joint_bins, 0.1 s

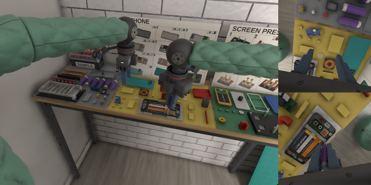R joints 109 -6 -96 80 110 -85 117, 676 346 71, 0 0 -100, -56 -83 0, 13. L joints -34 123 31 95 116 -80 -68, 757 549 97, 0 0 -100, 100 3 0, 51. Torso joints 442. Camera 190 362 488, 77 17 -62, 24 -97 3

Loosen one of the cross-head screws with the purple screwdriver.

128 128 128 129 128 128 129 1 128 128 128 128 128 128 128 119 128
